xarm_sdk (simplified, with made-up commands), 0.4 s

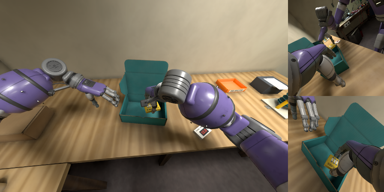R 442 -32 120, 0 0 -100, 95 30 0, 40, tips 15 16 125, 21 71 125, 4 71 125, -13 70 122. L 448 178 122, -3 -24 -97, 10 96 -24, 90, tips 15 6 124, 21 -99 125, 4 -99 125, -12 -100 121. Base. Head 0 46. Camera 162 0 476, 69 0 -72, 0 -100 0
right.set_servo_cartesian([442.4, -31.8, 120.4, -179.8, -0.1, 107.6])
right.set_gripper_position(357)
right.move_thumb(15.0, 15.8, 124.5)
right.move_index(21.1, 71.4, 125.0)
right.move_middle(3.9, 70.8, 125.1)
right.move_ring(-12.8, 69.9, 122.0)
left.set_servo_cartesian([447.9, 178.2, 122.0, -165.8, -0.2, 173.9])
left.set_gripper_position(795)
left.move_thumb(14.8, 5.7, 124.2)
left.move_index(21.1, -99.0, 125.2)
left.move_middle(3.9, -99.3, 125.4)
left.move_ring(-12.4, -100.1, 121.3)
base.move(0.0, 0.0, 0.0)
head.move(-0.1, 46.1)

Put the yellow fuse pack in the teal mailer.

right.set_servo_cartesian([473.4, 27.8, 112.4, -180.2, -0.1, 90.2])
right.set_gripper_position(225)
right.move_thumb(13.9, 28.0, 123.1)
right.move_index(21.0, 65.7, 124.1)
right.move_middle(4.0, 66.8, 124.2)
right.move_ring(-12.6, 67.3, 121.4)
left.set_servo_cartesian([447.9, 178.2, 121.9, -165.8, -0.2, 173.9])
left.set_gripper_position(796)
left.move_thumb(14.8, 5.9, 124.5)
left.move_index(21.7, -99.7, 125.6)
left.move_middle(3.9, -99.4, 125.4)
left.move_ring(-12.4, -99.9, 121.3)
base.move(-0.1, 0.1, 0.0)
head.move(0.0, 46.1)
